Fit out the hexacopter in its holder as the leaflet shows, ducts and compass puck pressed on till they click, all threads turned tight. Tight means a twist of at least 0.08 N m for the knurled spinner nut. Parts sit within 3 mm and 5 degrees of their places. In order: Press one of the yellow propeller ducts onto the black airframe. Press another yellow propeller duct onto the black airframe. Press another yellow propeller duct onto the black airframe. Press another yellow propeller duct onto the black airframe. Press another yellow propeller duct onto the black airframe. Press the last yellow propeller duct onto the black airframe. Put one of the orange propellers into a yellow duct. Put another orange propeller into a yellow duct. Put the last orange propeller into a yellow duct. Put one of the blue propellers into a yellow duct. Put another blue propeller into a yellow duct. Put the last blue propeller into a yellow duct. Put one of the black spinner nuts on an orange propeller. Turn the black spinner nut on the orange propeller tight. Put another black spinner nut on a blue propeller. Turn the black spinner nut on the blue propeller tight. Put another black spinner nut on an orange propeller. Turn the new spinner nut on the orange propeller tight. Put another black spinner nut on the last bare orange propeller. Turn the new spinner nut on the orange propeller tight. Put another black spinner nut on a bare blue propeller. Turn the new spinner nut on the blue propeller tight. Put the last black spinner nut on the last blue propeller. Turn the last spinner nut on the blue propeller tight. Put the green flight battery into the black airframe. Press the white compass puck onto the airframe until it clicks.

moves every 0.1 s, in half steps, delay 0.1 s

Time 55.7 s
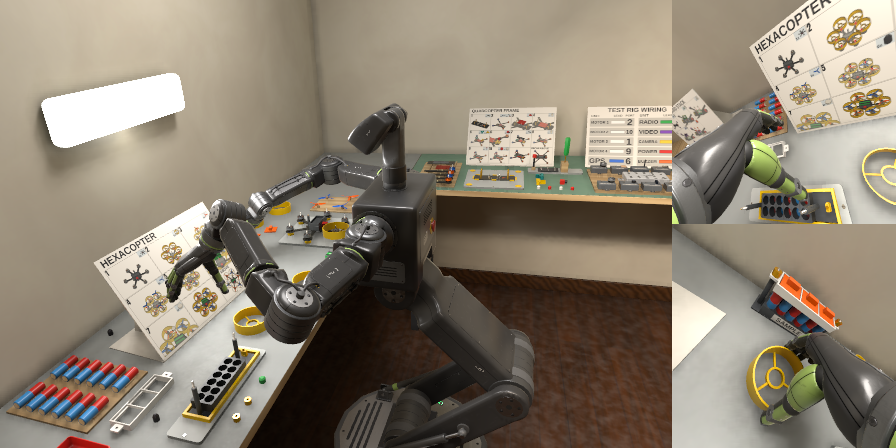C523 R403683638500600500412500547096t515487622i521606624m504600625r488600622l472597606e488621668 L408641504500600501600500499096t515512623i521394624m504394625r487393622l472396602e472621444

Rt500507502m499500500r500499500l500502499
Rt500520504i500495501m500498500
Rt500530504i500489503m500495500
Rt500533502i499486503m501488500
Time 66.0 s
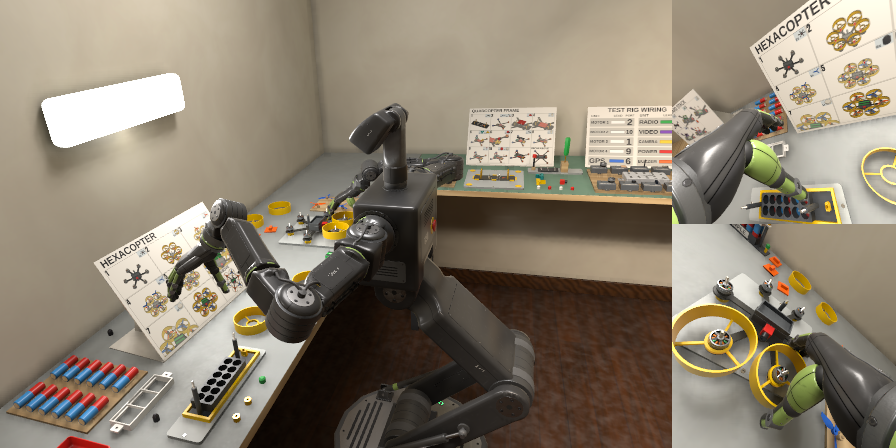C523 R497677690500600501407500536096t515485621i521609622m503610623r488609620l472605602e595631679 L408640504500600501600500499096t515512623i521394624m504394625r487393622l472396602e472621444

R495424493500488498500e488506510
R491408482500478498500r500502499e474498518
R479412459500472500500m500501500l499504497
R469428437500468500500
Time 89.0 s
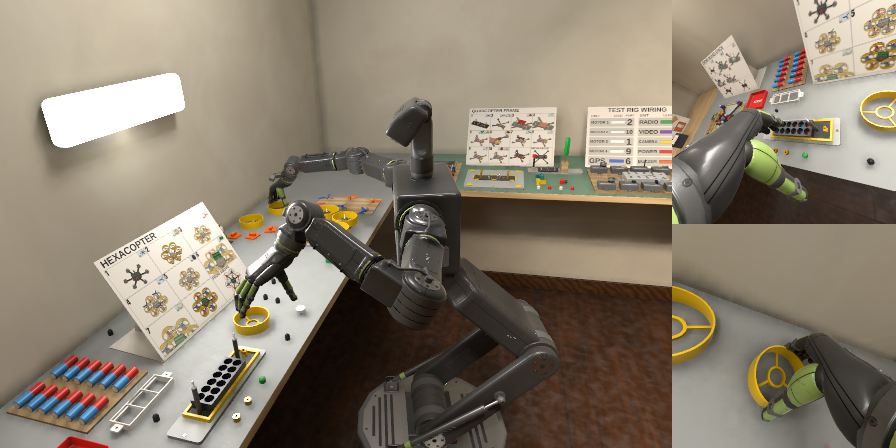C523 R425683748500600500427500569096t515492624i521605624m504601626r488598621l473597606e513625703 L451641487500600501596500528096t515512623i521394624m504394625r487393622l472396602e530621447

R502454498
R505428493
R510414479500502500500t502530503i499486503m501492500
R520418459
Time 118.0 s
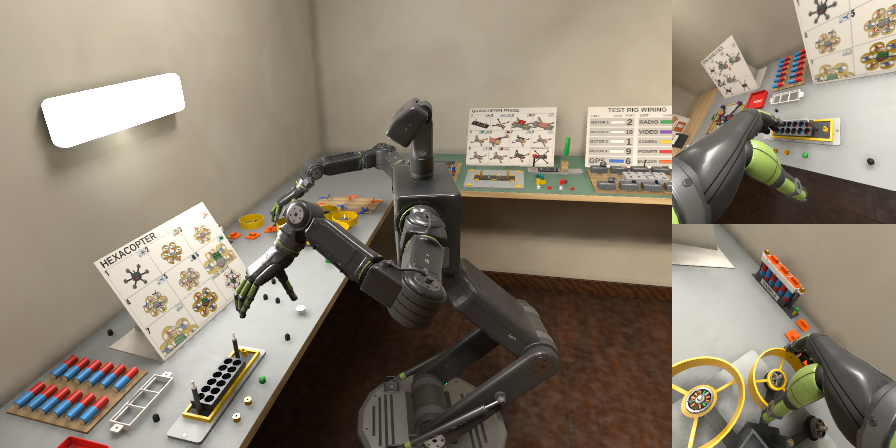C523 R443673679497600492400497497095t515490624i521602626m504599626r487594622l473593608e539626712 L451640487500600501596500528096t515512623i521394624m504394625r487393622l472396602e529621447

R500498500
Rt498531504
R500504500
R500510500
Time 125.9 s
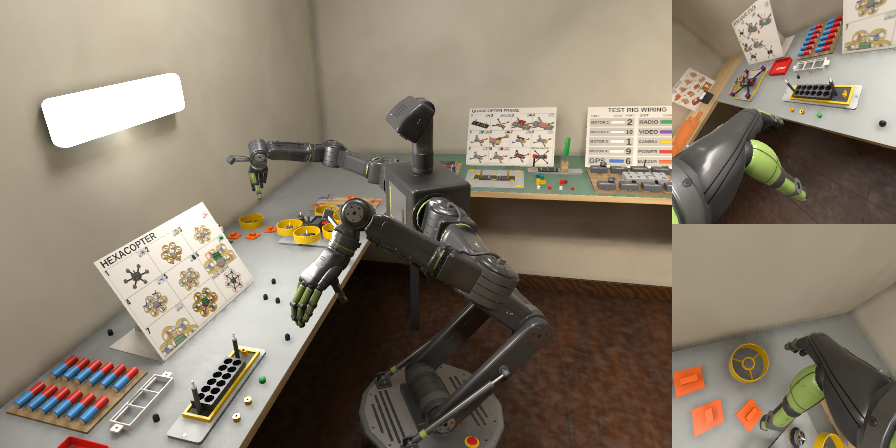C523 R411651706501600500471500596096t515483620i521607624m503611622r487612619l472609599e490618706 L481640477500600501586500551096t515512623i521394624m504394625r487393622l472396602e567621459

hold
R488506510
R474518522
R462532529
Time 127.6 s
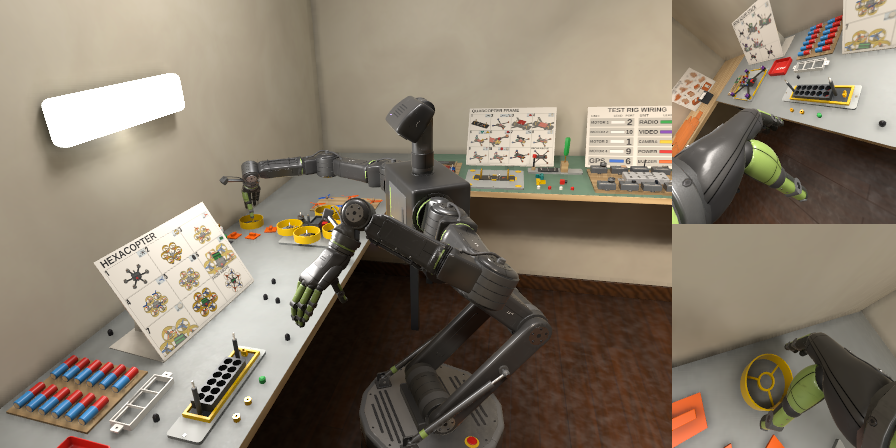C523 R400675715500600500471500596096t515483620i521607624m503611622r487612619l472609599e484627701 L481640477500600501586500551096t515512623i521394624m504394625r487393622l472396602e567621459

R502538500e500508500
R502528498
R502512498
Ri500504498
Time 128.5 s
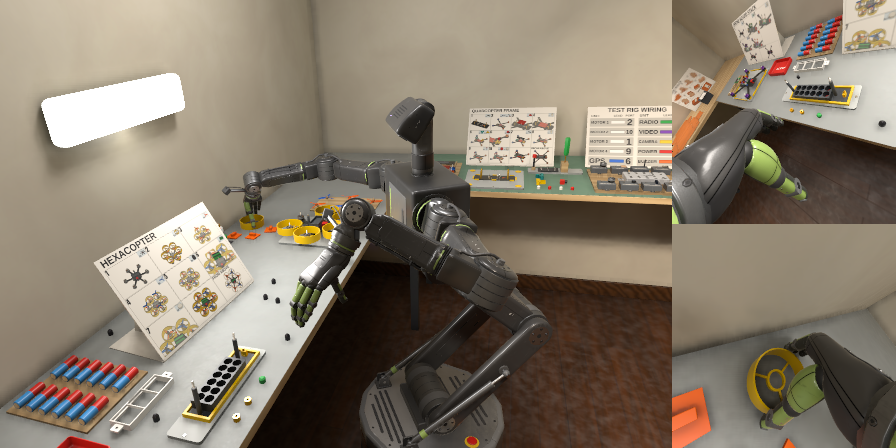C523 R400683715499600500471500596096t515485622i521602625m504609624r487609620l472606601e484629701 L481640478500600501586500551096t515512623i521394624m504394625r487393622l472396602e567622459

Rt500501500i500502499m500494500r500497501l500497502
Rm500495500r500497501
Rm500494500r500493501
Rm500494500l500497502
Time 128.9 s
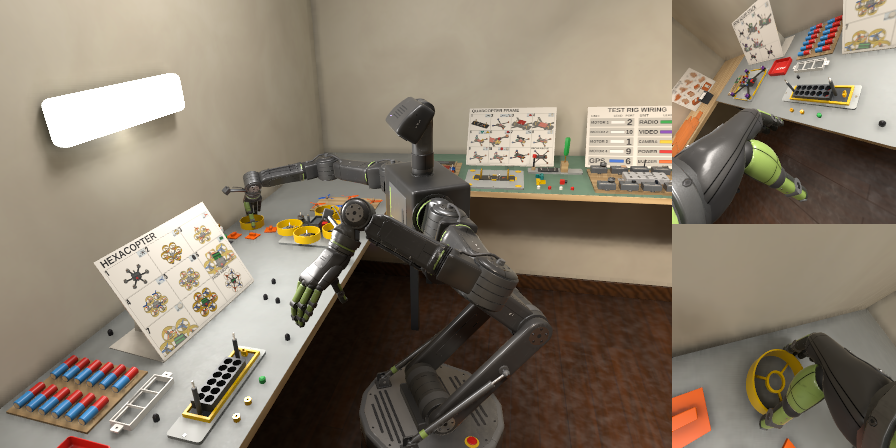C523 R400683715499600500471499596096t515484621i521601626m504602625r487605621l472602604e484629701 L481640478500600501586500551096t515512623i521394624m504394625r487393622l472396602e567622459

Rm500494500r500495500l500496502
Rm500494500r500496500
Rm500494500r500496500l500498501
Rm500494500r500495500
Rt500507502i501500500m500499500r500497500l500497501
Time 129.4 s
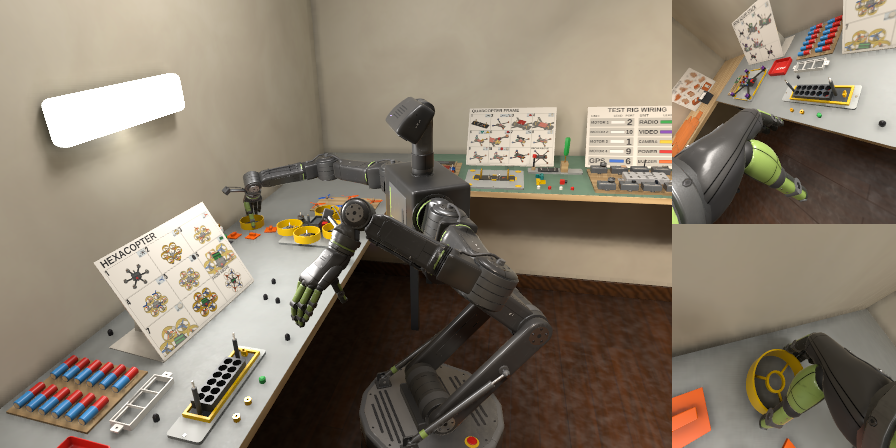C523 R400683715499600500471499596096t515484621i521601626m504594625r487596622l472598606e484629701 L481640478500600501586500551096t515512623i521394624m504394625r487393622l472396602e567622459

Rt500519504i500494501m500496500
Rt500529505i500488503m500493500
Rt500529504i499486503m500490500
Rt500531505i499483502m500484499r500496500l500497501
Rt500533505i499483501r500495500l500496502
hold
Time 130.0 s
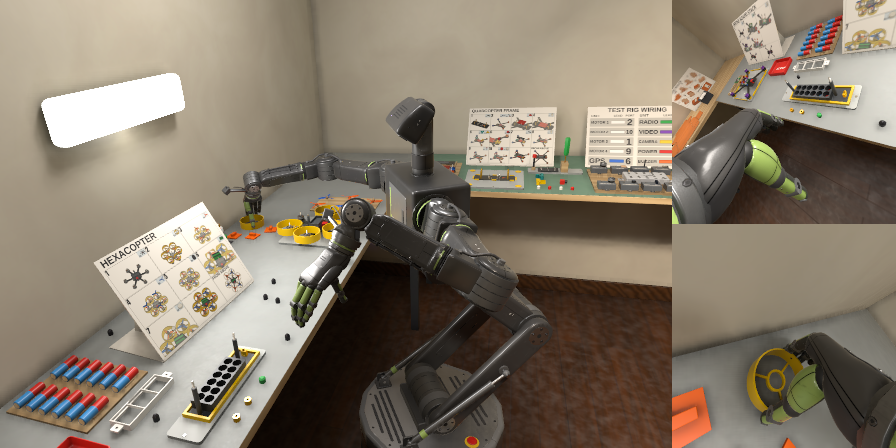C523 R400683715499600500471499596094t515488623i521597627m504596625r487592622l472593607e484629701 L481640477500600501586500551096t515512623i521394624m504394625r487393622l472396602e567622459

hold
R500478502i499487501m501483499r501496500
R502454502
R510430500500494500500
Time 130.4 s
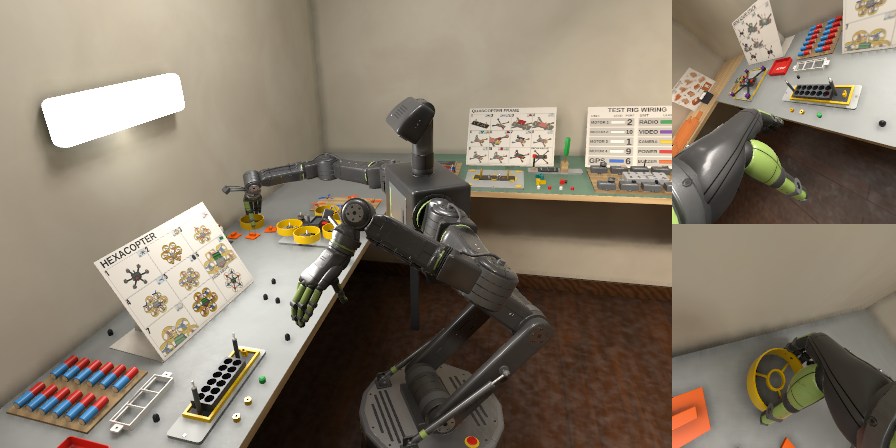C523 R400681715500600500471500596093t516488623i521597626m503596625r487591622l472591609e484628701 L481641477500600501586500551096t515512623i521394624m504394625r487393622l472396602e567622459

R523416496500488500500
R546418492500486500500
R565430488500484500500
R584454487498482500500t498532504
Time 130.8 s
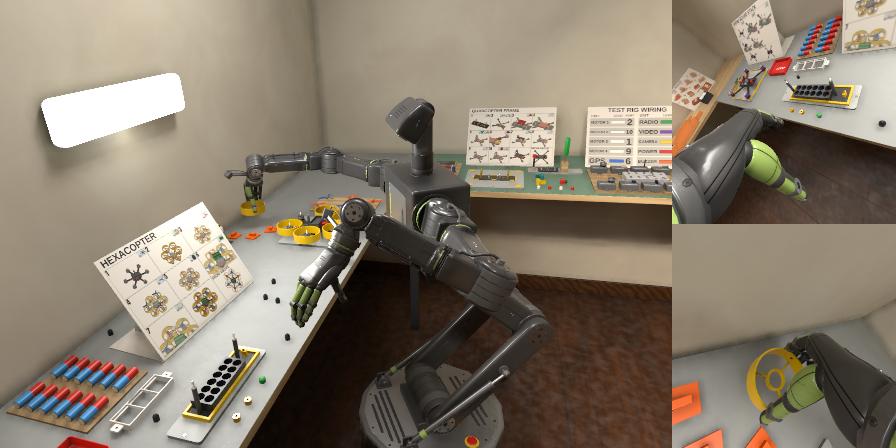C523 R405665714499600500464500593093t516488623i521597626m503596625r487591622l472591609e489623706 L481640478500600501586500551096t515512623i521394624m504394625r487393622l472396602e567622459

R595474483498482500500e580494552
R599488482498482498500
R599498480498482498500
R599502480498482500500
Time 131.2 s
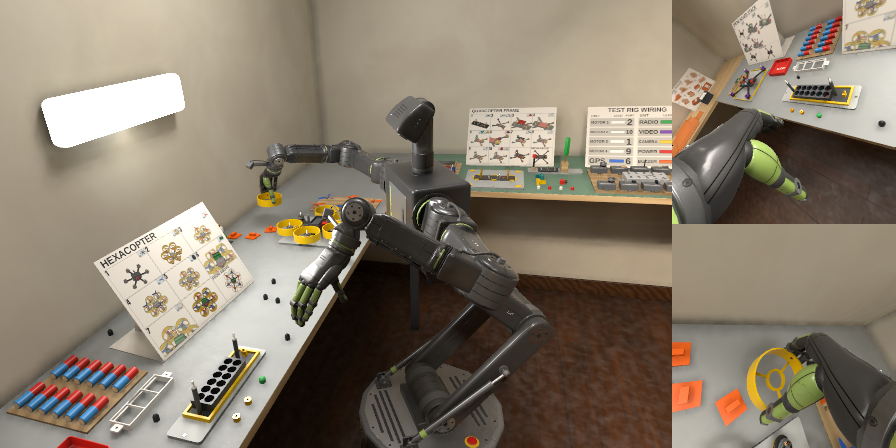C523 R424658711499600500452500588093t516488623i521597626m503596625r487591622l472591609e507622718 L481640478500600501586500551096t515512623i521394624m504394625r487393622l472396602e567621459

R599504482498482500500
R591516482498482498500
R574528483498484498500
R545536490498490498500
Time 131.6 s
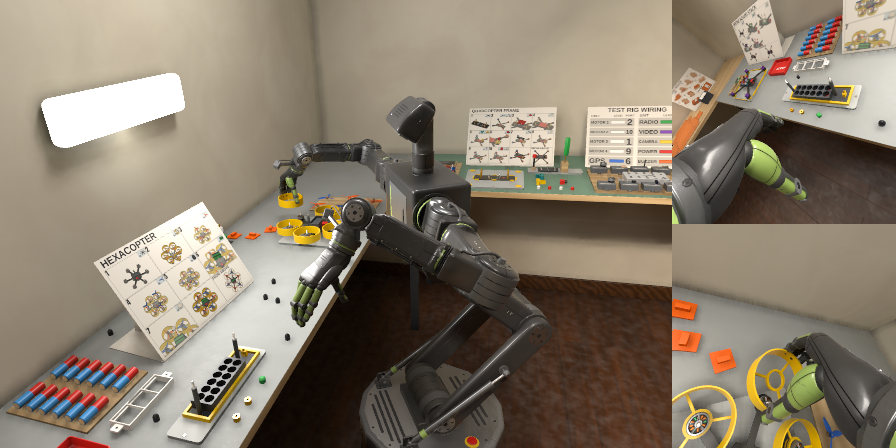C523 R445659707499600499440500580092t516489623i521596626m503596625r487591622l472591609e526624724 L481640478500600501586500551096t515512623i521394624m504394625r487393622l472396602e567621459

R517536497t497531504i499486502m502483499r500496500
R502524498
hold
hold
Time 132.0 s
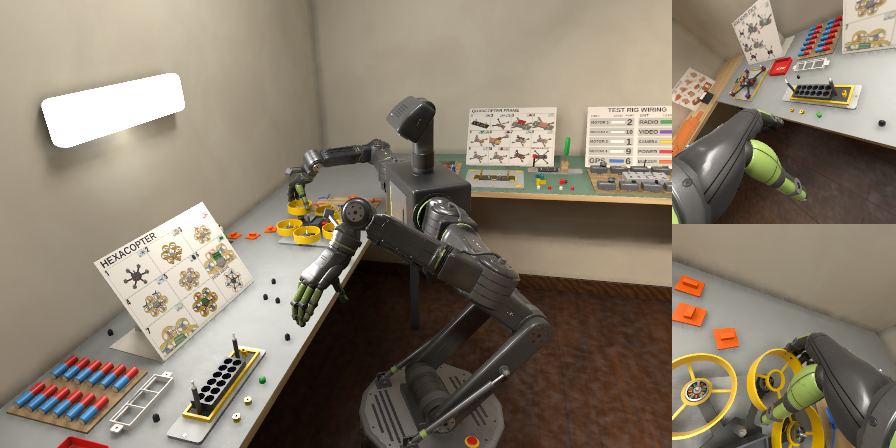C523 R451666706500600499437501578093t515488623i521596626m504596625r487590622l472591609e533625725 L481640478500600501586500551096t515512623i521394624m504394625r487393622l472396602e567621459

hold
R498510500499500496500
R496520497497500493500
R496520497499500496500t499530504
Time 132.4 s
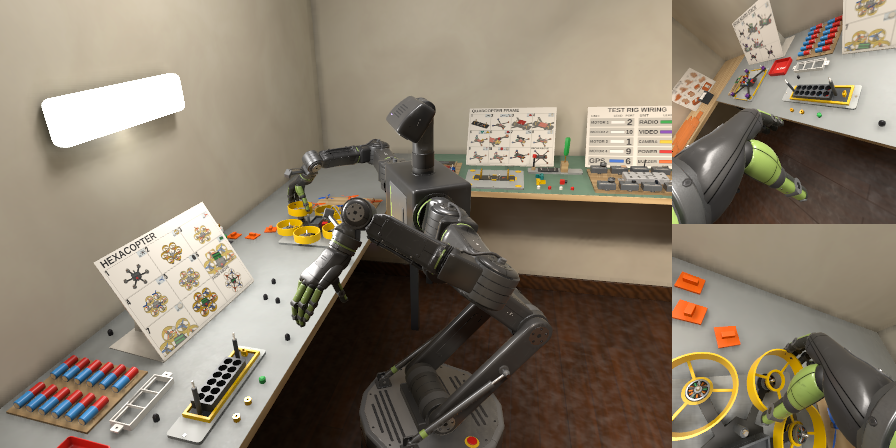C523 R451668706502600498437503578093t514488623i521596626m504596625r487590622l472591609e533625725 L481640478500600501586500551096t515512623i521394624m504394625r487393622l472396602e567621459

R498516500
R500516500
R500514500
R500508500
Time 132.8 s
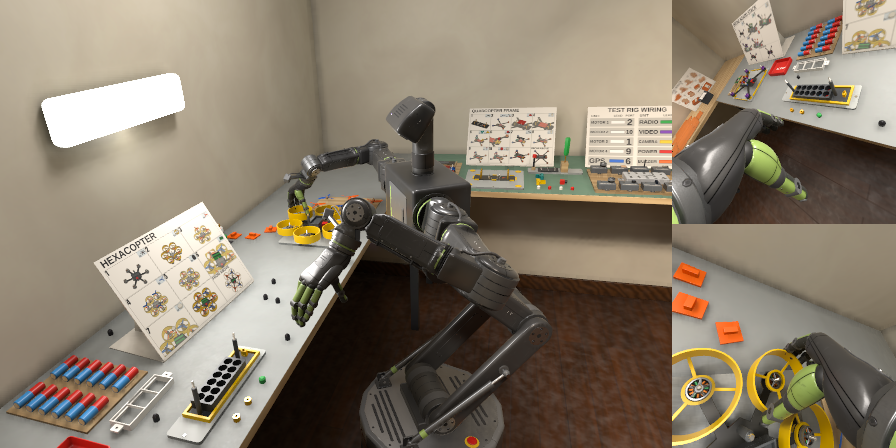C523 R451672705503600498437504578093t514488623i521596626m504595625r487590622l472591609e532625725 L481640478500600501586500551096t515512623i521394624m504394625r487393622l472396602e567621459

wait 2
Rt500530504
hold
R500504498
R500512498
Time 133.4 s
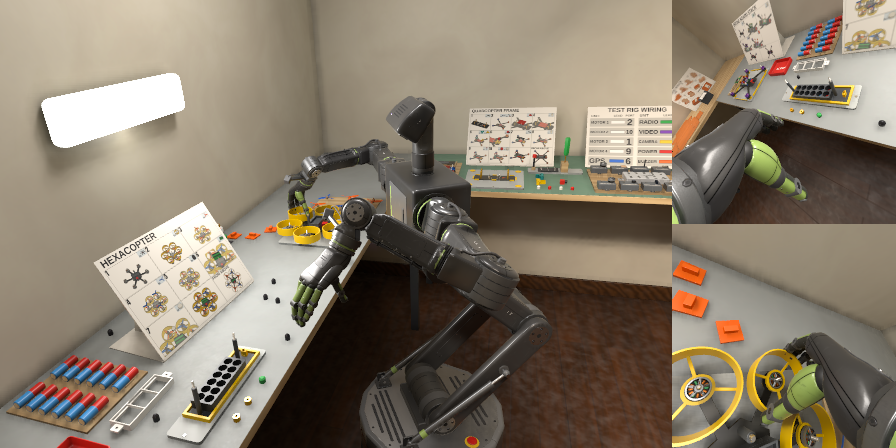C523 R450673705503600498437503578093t515488623i521596626m504595625r487590622l472591609e532625725 L481640478500600501586500551096t515512623i521394624m504394625r487393622l472396602e567621459

R500514500
R500514500
R500514500
R500516500
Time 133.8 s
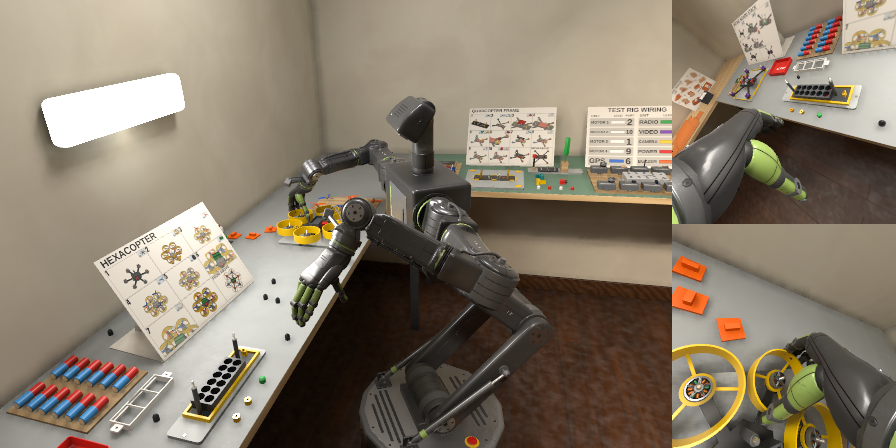C523 R450676705502600498437503578093t515488623i521596626m504595625r487590622l472591609e532624725 L482640477500600501586500551096t515512623i521394624m504394625r487393622l472396602e567621459

R500522500
R500528500
R500534500t501535505i499487501m500486500r501496500
R500538498
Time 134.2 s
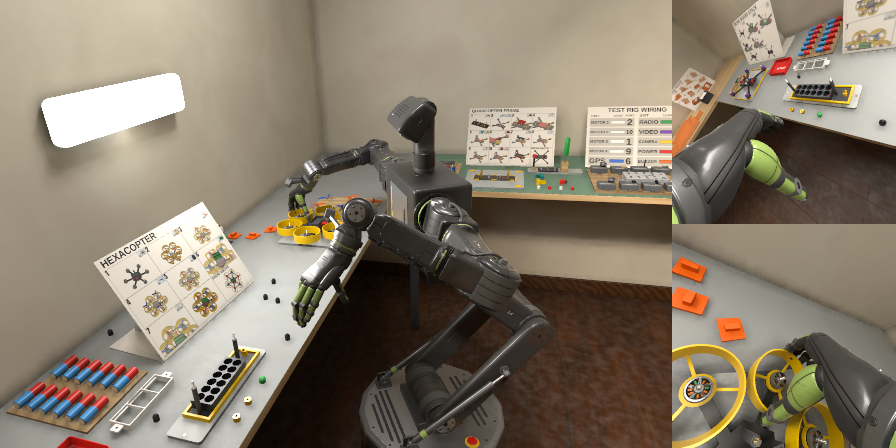C523 R450676705501600498437502578093t514487623i521595626m504595625r487590621l472591609e532624725 L482640477499600501586500551096t515512623i521394624m504394625r487393622l472396602e567621459

R502538498
hold
R502534500
hold
R502532500
R502518500
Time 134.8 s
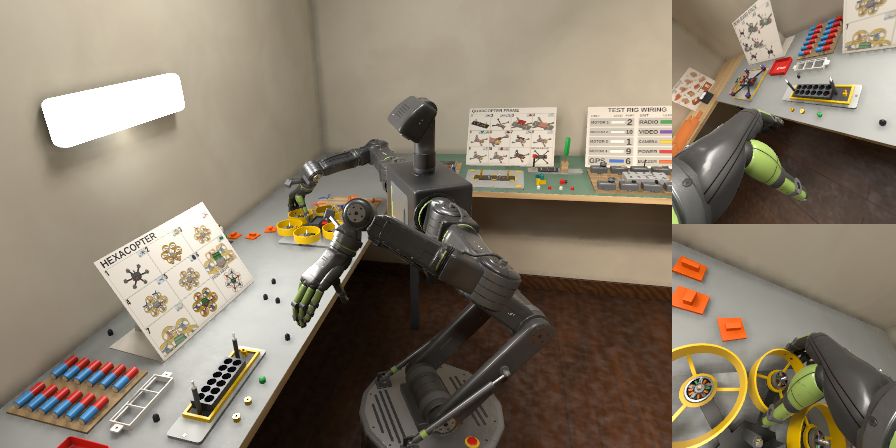C523 R450677705501600498437502578094t514486622i521595626m503595625r487590621l472591609e532624725 L482640477500600501586500551096t515512623i521394624m504394625r487393622l472396602e567621459

R502504500t501527505i500490501m501489500r500497500
R502502500t500508502i500496500m500496500r500499500
Rt500498499i500501500m500501500r500501500l500501500
Rt499496498i499503501m500503500r500503500l500503499
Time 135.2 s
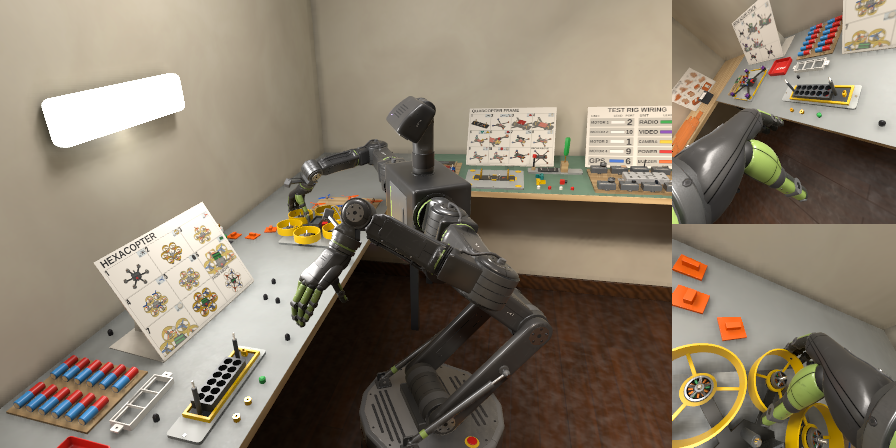C523 R450676705503600498437504578095t515486622i521596626m503596625r487590621l472591609e532624725 L481640478500600501586500551096t515512623i521394624m504394625r487393622l472396602e567621459

Rt499495497i499504500m500505500r500505500l500505498
Rt500494496i500511497m500515498r500515499l500515493
Rt501499499i500511496m500511499r501514499l500511494
Rt501504502r501512498
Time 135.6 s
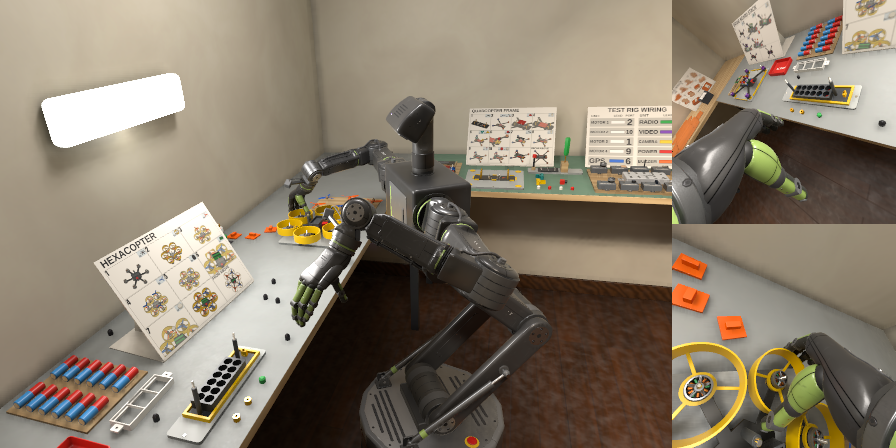C523 R451677705503600498437503578096t514480619i521606624m503607624r487602621l472600605e532624725 L481640478500600501586500551096t515512623i521394624m504394625r487393622l472396602e567621459

Ri500501499l500505497
hold
Rm501500500r500501500
Rl499503498
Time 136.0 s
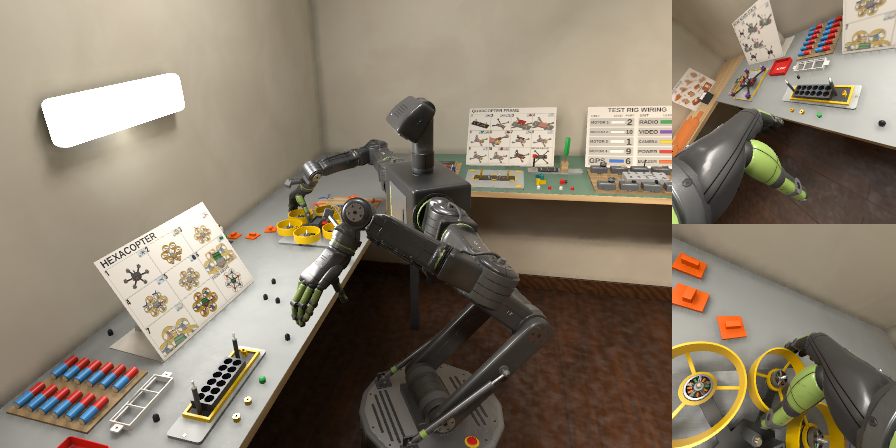C523 R451677705503600498437503578096t515485621i521606624m503610624r488610620l473605602e532624725 L481640478500600501586500551096t515512623i521394624m504394625r487393622l472396602e567621459

Ri500504498
Ri500504497
Ri500505497
Ri501505496
Ri500504498
R498500500i500501499
hold
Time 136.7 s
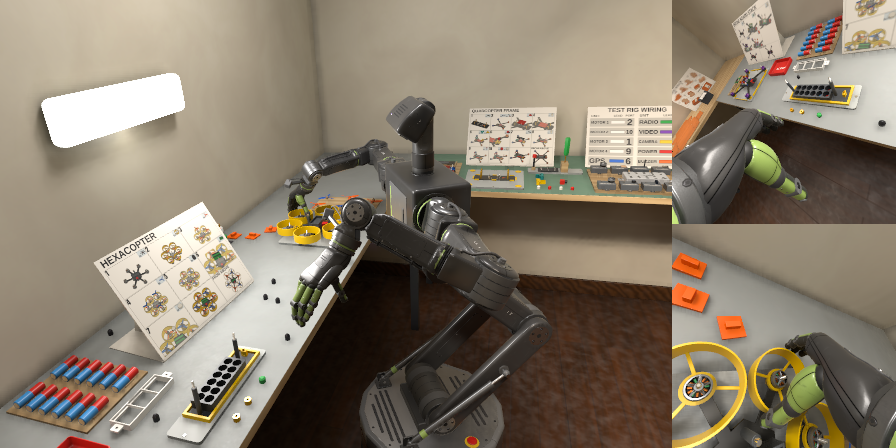C523 R451677705503600498437503578096t515485621i521609622m504610624r488610620l472606601e532624725 L481640478500600501586500551096t515512623i521394624m504394625r487393622l472396602e567621459

hold
hold
R500484498
R500468500l500501499
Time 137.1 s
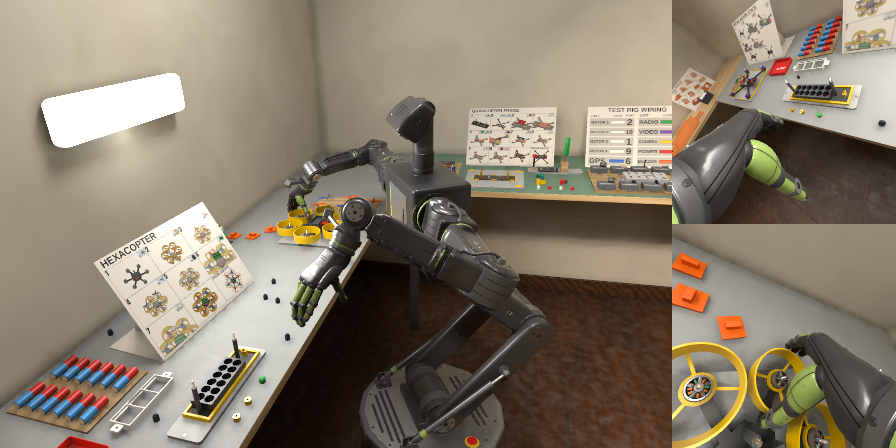C523 R450677705503600498437504578096t515485621i521609622m504610624r488610620l472606601e532624725 L481640478500600501586500551096t515512623i521394624m504394625r487393622l472396602e567621459

R500456500
R500450500
R498456500
R498468500
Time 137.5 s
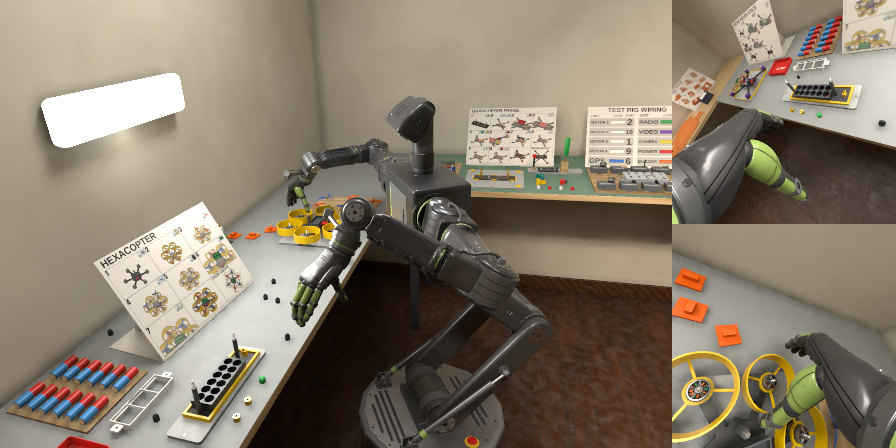C523 R450666705503600498437504578096t515485621i521609622m504610624r488610620l473604602e531624725 L481640478500600501586500551096t515512623i521394624m504394625r487393622l472396602e567621459

R500482500
hold
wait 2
Rm500499500l500501500
Ri498499501m500482499r500491502
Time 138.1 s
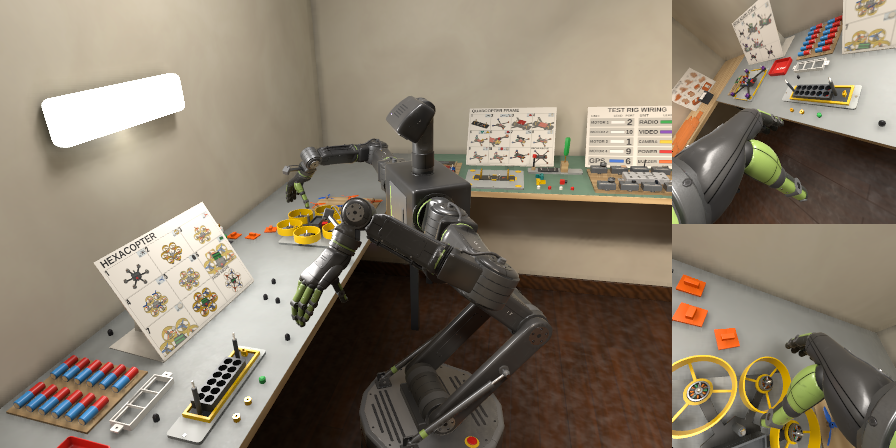C523 R450664705503600498437504578096t515485621i521609622m504610624r488610620l473604602e531624725 L481640478500600501586500551096t515512623i521394624m504394625r487393622l472396602e567621459

Rt500501501i496498501m500452487r500459498l501481505
Rt500502501i495496501m501441463r501435472l505448497
Rt500503502m502460457r502446451l506438471
Rm502483467r501475454l504459456
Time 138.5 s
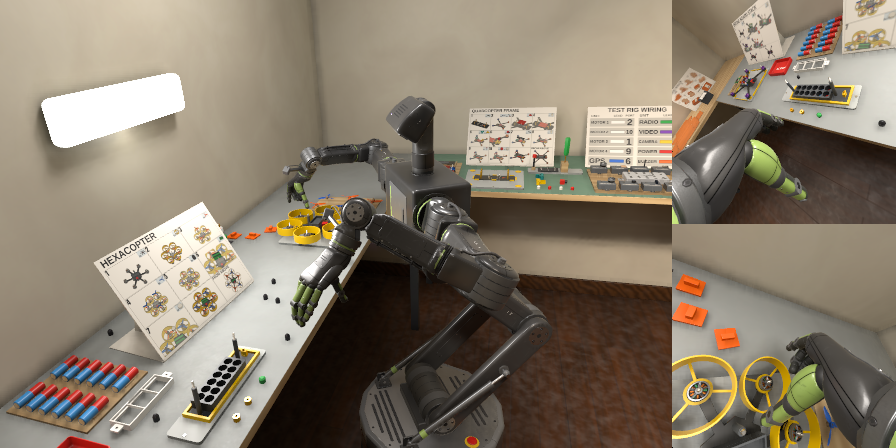C523 R450664705503600498437504578078t515486622i516606623m505552598r489552604l476564604e531624725 L481640478500600501586500551096t515512623i521394624m504394625r487393622l472396602e567621459

Rm501496486r501496475l502488464
Rm500498494r501500495l501500486
Rr501500498l500501496
Rr500500498l500501497
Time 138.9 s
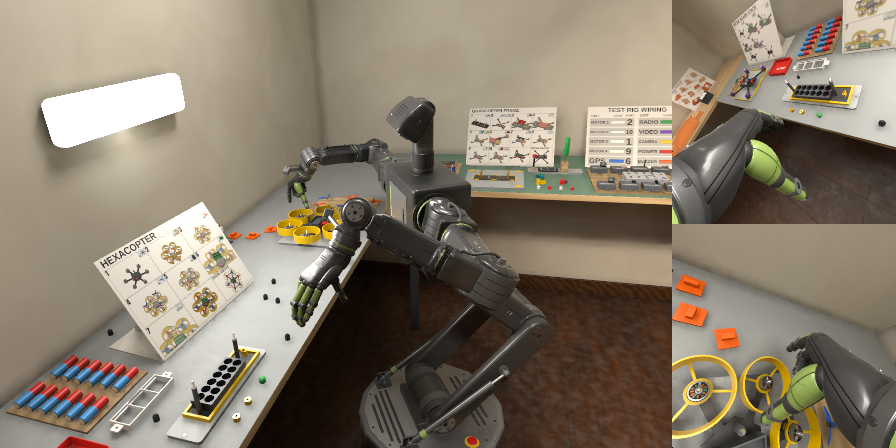C523 R450664705503600498437504578072t515488623i515605623m506544575r490540569l479538563e531624725 L481640478500600501586500551096t515512623i521394624m504394625r487393622l472396602e567621459

hold
Rr500500498
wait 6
R500496500t500502501i500498501
R499478504504500503500t500515501i499483499
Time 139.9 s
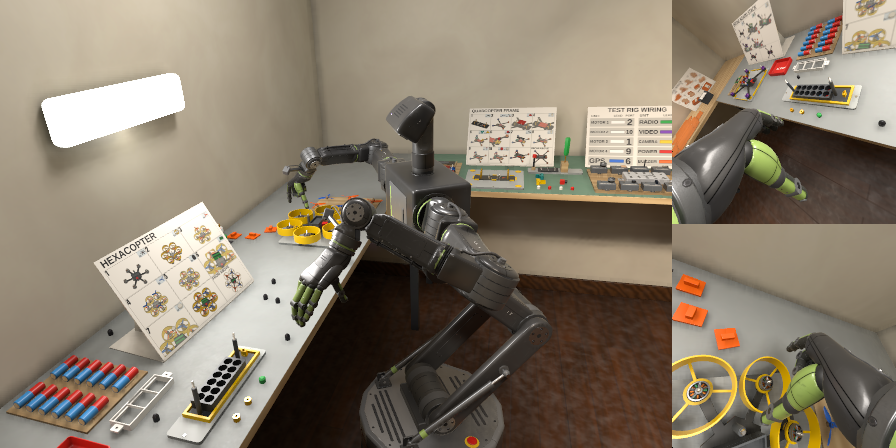C523 R450664705503600498437504578071t515488623i515605623m506543574r490540566l479539560e531624725 L481640478500600501586500551096t515512623i521394624m504394625r487393622l472396602e567621459

R498460510507500505500t500516501i499482497
R496448530511500508500t500512500i500486492
R494446554516500513500t500505500i501487484e518508501 Le500498500
R492460574517502515500i501489487
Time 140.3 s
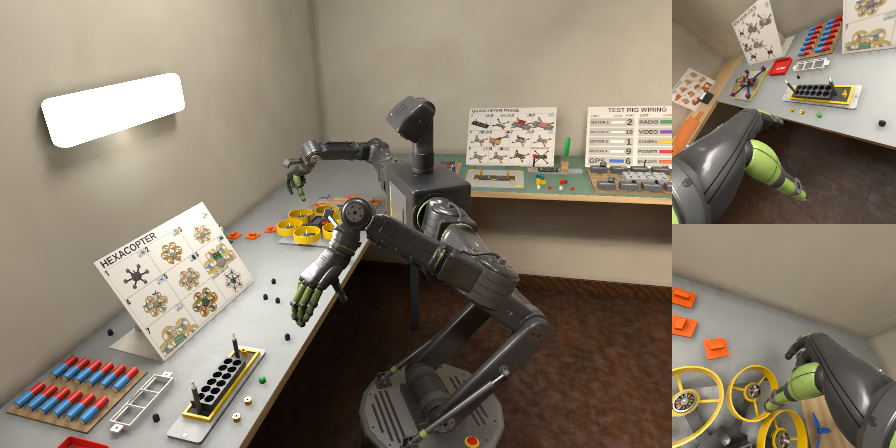C523 R450655711498600504437495578044t515505627i515584618m506543574r490540566l479539560e532624725 L481640478500600501586500551096t515512623i521394624m504394625r487393622l472396602e567621459

R492476584519502516500t500499497i501490493
R491490590519500516500t501506493i502491499
R489496590519500518500t501511485i501489500
R490500584519500516500t501511484i501495499
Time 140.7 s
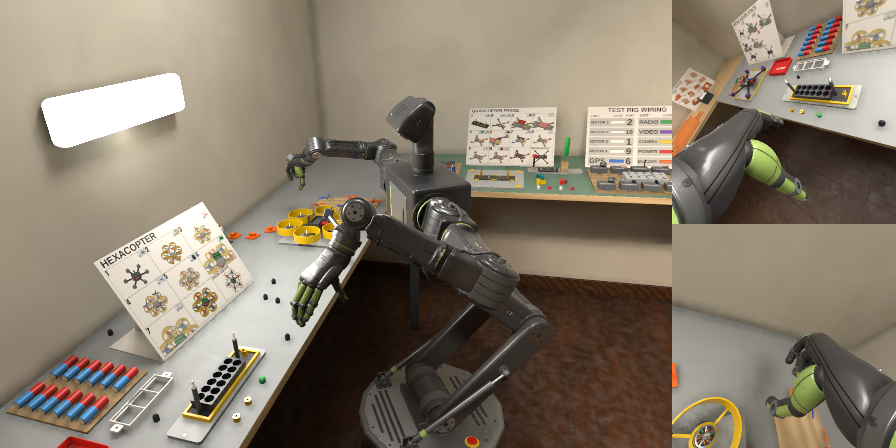C523 R447651730486597518439477576033t516509620i517570608m506543574r490540566l479539560e540625725 L481640478500600501586500551096t515512623i521394624m504394625r487393622l472396602e567621459

R492500576518500514500t500509489i500495500e527508499 Le500500498
R493500560512500510500t500508496
R494500542507500507500t501512499i500498500
R496500520t501510500
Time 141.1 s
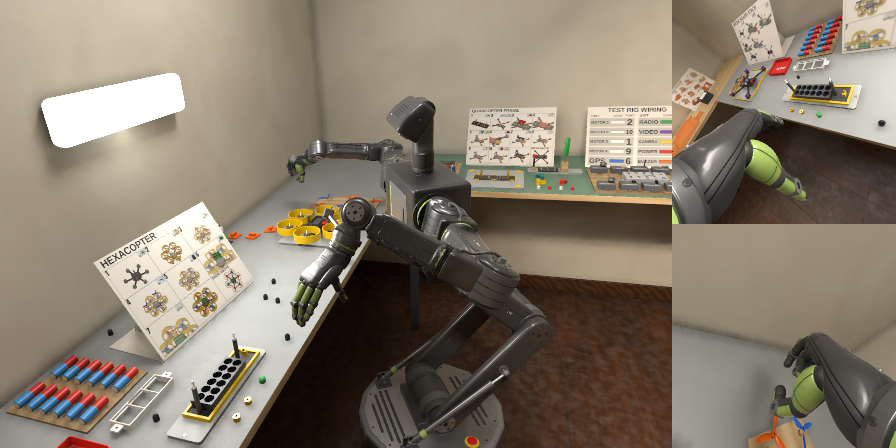C523 R445651746478593529442464573017t516522607i518564608m506543574r490540566l479539560e546626725 L481640478500600501586500551096t515512623i521394624m504394625r487393622l472396602e567621459

Rt500500499i501496498
Rt500499500i500499500
Rt501501499
Rt501504500
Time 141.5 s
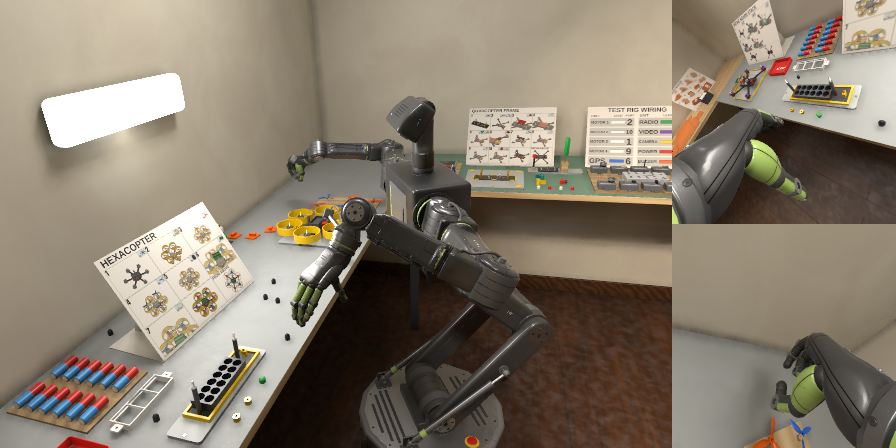C523 R445651748477593529442463572012t517526607i518562607m506543574r490540566l479539560e546626725 L481640478500600500586500551096t515512623i521394624m504394625r487393622l472396602e567621459

Rt500502499i500498499
Rt500502500i500501500 B498501495
Ri500501500 B493504482
B485508465
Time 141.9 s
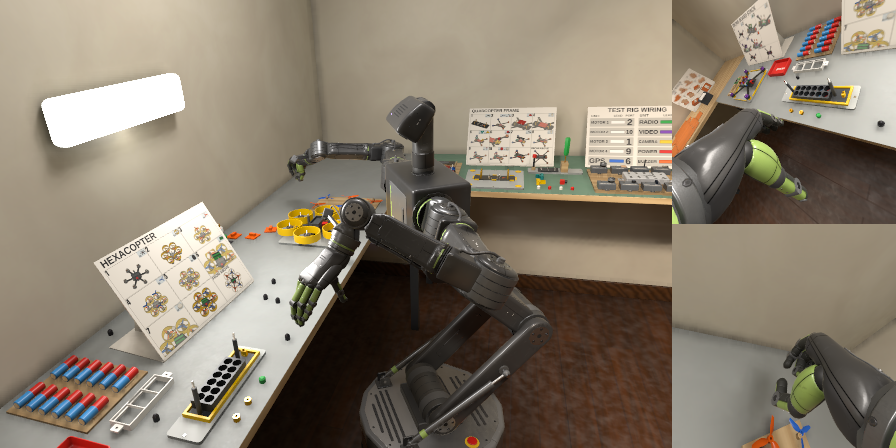C523 R447651749477593530443463573008t518530606i518563608m506543574r490540566l479539560e547626725 L480640478500600500586500550096t515512623i521394624m504394625r487393622l472396602e567621459

B479511450
B476514442
B476514441
B479512448
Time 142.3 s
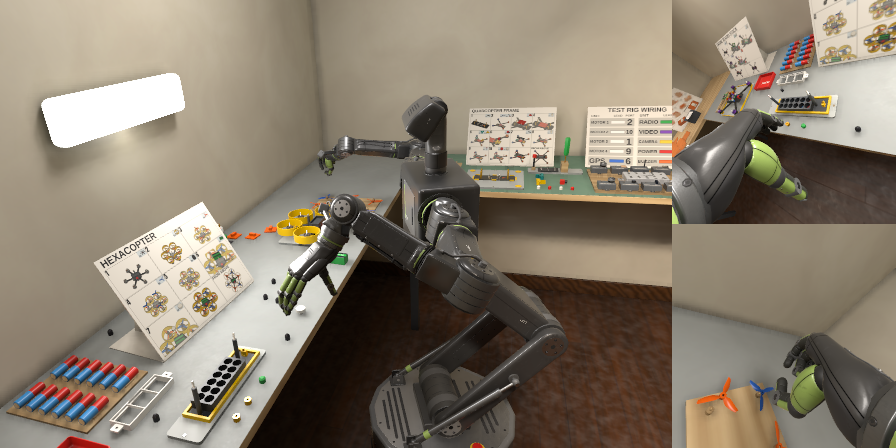C523 R483651761482593533455463581008t518531606i518563608m506543574r490540566l479539560e574626723 L474640489500600500593500537096t515512623i521394624m504394625r487393622l472396602e557621456

B484509460
B492505479
hold
hold
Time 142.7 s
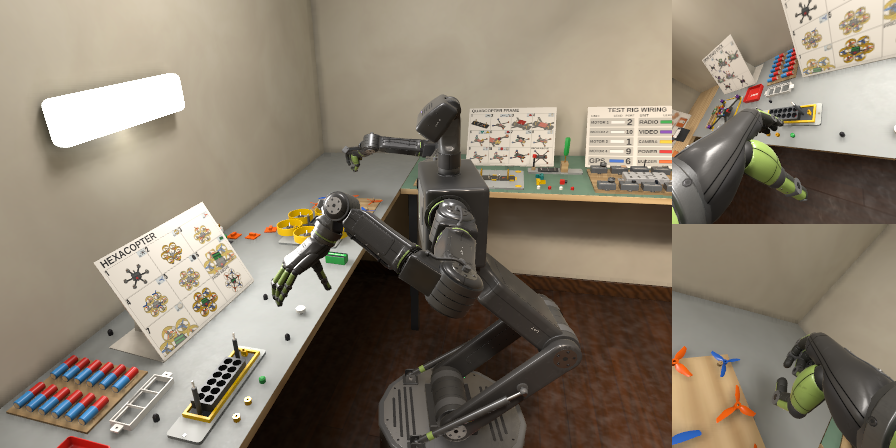C523 R507650765485593534463462585008t518531606i518563608m506543574r490540566l479539560e598626717 L470640495500600501596500527096t515512623i521394624m504394625r487393622l472396602e547621455

hold
hold
hold
hold
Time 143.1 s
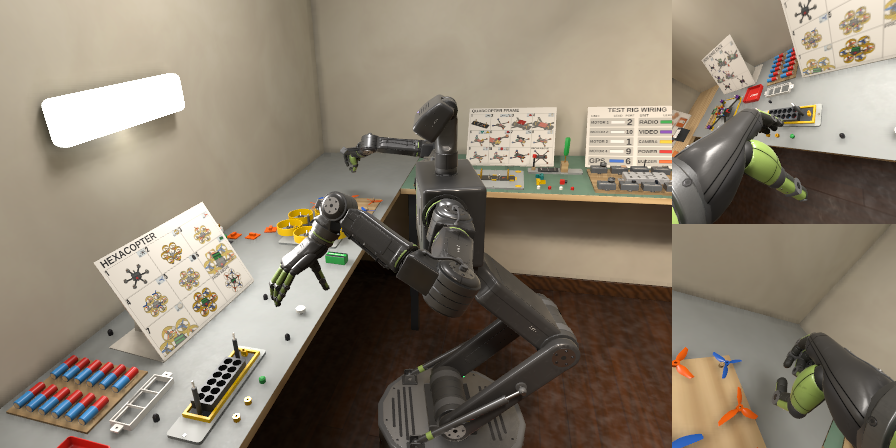C523 R505651766485593534463463585008t518531606i518563608m506543574r490540566l479539560e597626718 L470640496500600500596500527096t515512623i521394624m504394625r487393622l472396602e548621455

hold
hold
R500520500
R500546500
